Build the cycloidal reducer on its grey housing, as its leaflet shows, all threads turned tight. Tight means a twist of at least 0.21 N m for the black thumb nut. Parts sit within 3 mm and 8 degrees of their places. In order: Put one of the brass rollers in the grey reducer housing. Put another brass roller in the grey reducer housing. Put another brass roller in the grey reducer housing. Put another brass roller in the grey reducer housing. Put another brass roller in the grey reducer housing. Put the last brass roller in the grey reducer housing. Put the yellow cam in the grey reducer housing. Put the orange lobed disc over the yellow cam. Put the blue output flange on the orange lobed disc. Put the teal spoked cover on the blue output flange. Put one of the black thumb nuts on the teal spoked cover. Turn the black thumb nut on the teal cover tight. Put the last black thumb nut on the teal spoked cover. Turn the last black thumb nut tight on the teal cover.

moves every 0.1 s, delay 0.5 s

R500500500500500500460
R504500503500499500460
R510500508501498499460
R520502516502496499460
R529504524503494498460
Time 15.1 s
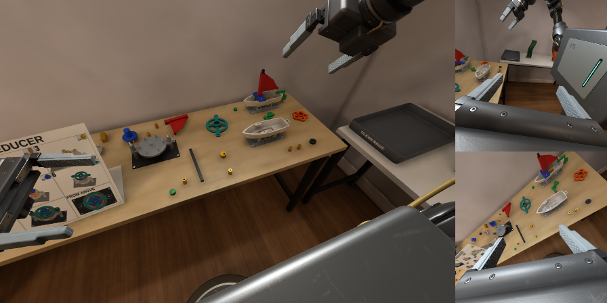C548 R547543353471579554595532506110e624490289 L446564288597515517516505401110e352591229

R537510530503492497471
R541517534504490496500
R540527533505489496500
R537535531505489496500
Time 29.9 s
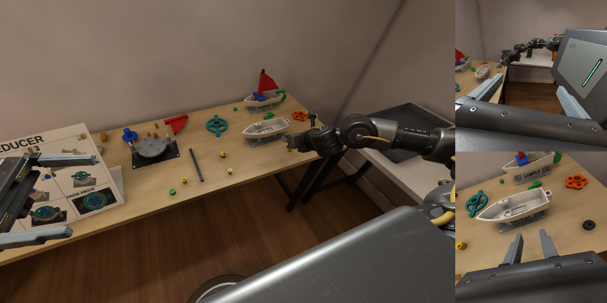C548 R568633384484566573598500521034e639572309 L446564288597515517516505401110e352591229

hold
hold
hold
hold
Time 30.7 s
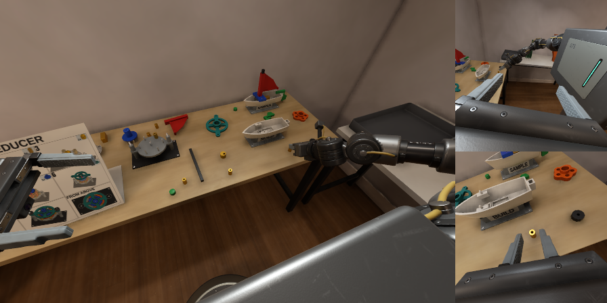C548 R575642383487566574598500517034e641572304 L446564288597515517516505401110e352591229

R498517510
R498515509
R499511507
R499509504
hold
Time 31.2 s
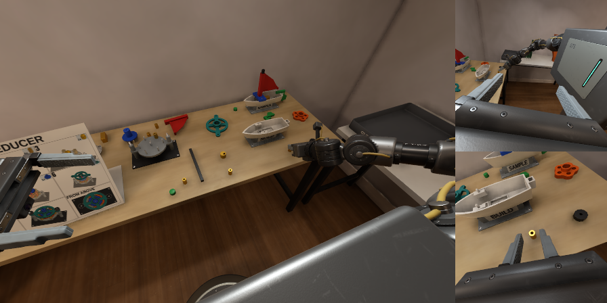C548 R575645385487566574599500517034e640574305 L446564288597515517516505401110e352591229

hold
hold
R500500500500500500466
hold
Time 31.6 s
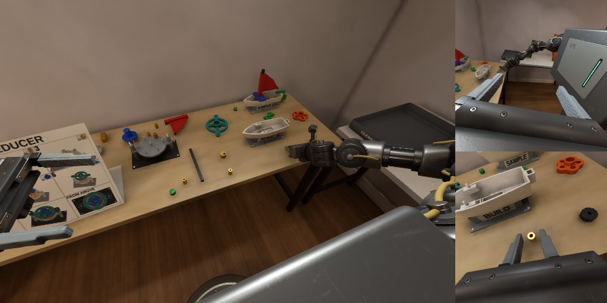C548 R574651388487566574598500517034e637579307 L446564288597515517516505401110e352591229

hold
hold
hold
hold
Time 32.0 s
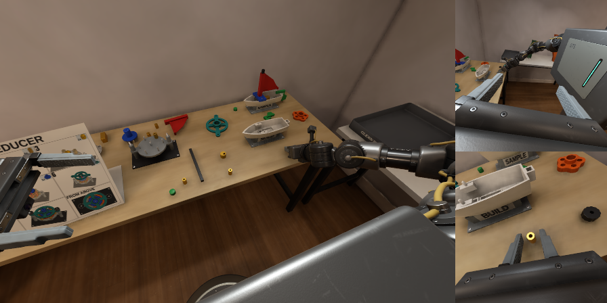C548 R574652389487566574598500517034e637580307 L446564288597515517516505401110e352591229

R495493500
R489485499
R478474498500497500500
R469468498500494500500
R459465497500491500500
R452466496499490500500
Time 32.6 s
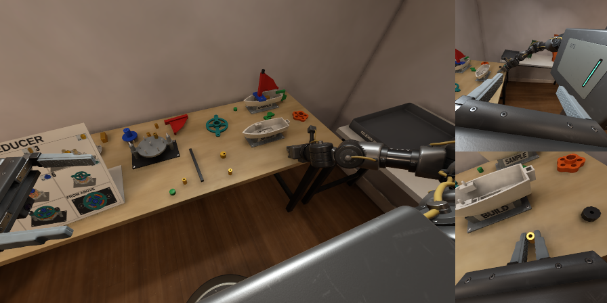C548 R574652389487566574598500517015e637580307 L446564288597515517516505401110e352591229

R446470496499489500500e476503528
R442474496500489500500
R440480495500489499500
R438485495500489500500
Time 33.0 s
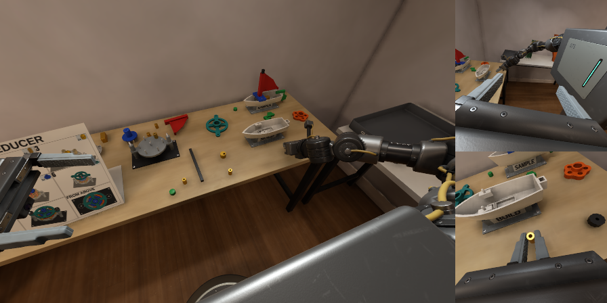C548 R567644388484565574598500521015e636579309 L446564288597515517516505401110e352591229

R437490495500489500500
R437494495500489500500
R437497494500489500500
R437498494500489500500
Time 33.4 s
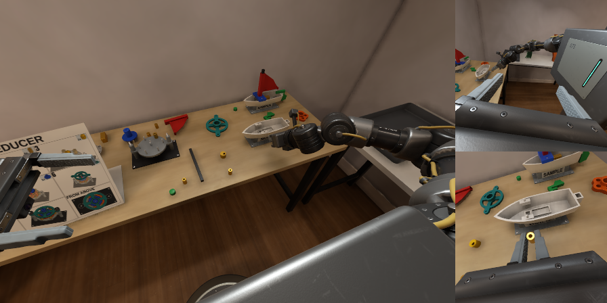C548 R547632387474566571594500534015e628580319 L446564288597515517516505401110e352591229

R436499494500489500500
R437500494500489500500
R437500494500490500500
R437500493500490501500e453504513
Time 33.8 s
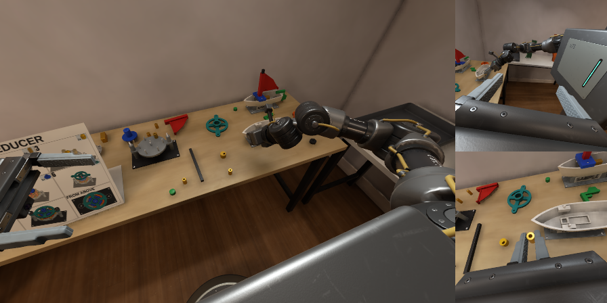C548 R523628386464566566588500548015e612585331 L446564288597515517516505401110e352591229

R437499493500489501500
R438499493500489500500
R437499494500489500500
R437499494500489500500
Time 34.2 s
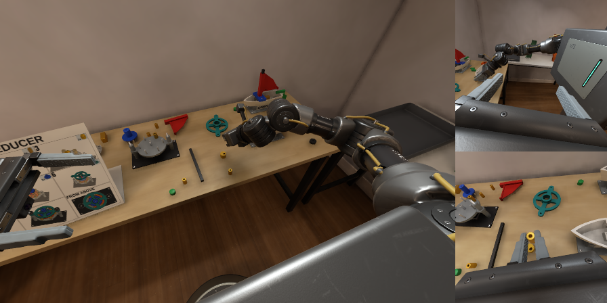C548 R499628384455566560580500560015e594589339 L446564288597515517516505402110e352591229

R437499494500489501500
R438499493500489501500
R441500493500490500500
R445499495500490500500
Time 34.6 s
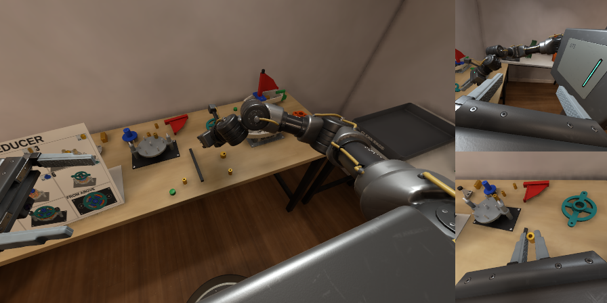C548 R475628382447566553571500570015e575591344 L446564288597515517516505402110e352591229

R455499495500492500500
R466500497500495501500
R482504498
R493507500500499501500
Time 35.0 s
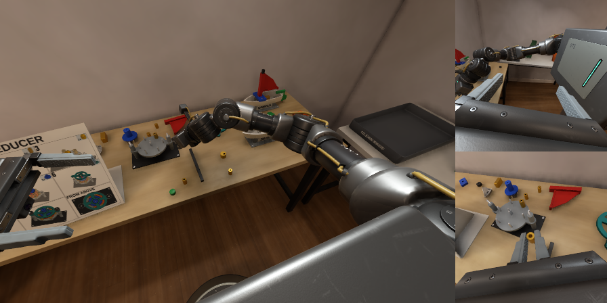C548 R450628380440566545560500580015e556590346 L446564288597515517516505401110e352591229

R500507500
R501505500
hold
hold
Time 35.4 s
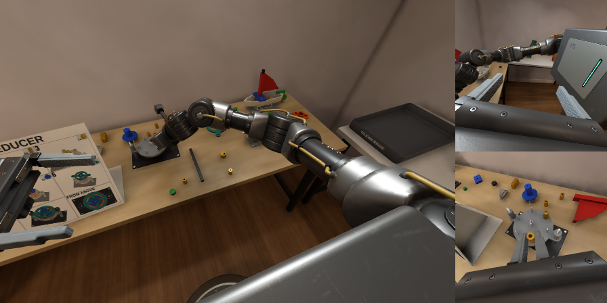C548 R431628379435566538551500586015e539587344 L446564288597515517516505401110e352591229

hold
hold
R502502500
R502504499
